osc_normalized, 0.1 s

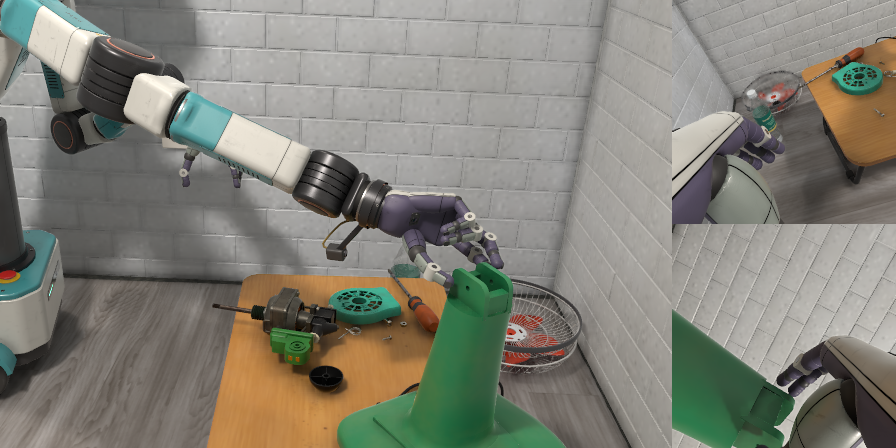R 767 -760 546, 29 -92 -28, 95 30 0, 59, tips 15 11 122, 24 85 123, 6 84 123, -9 31 78, -19 32 71. L 483 -99 423, -6 -33 -94, -100 4 5, 88, tips 15 4 122, 21 -98 120, 4 -99 123, -13 -100 119, -28 -98 101. Camera 435 -1469 951, 20 89 -41, 98 -20 4

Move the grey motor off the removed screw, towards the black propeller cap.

[0.006, -0.026, -0.014, 0.000, 0.000, 0.000, -0.35, 0.000, 0.000, 0.000, 0.000, 0.000, 0.000, 0.000, 0.000, 0.000, 0.000, 0.000, 0.000, 0.000, 0.000, 0.000, 0.000, 0.000, 0.000, 0.000, 0.000, 0.000, -0.89, 0.000, 0.000, 0.000, 0.000, 0.000, 0.000, 0.000, 0.000, 0.000, 0.000, 0.000, 0.000, 0.000, 0.000, 0.000]
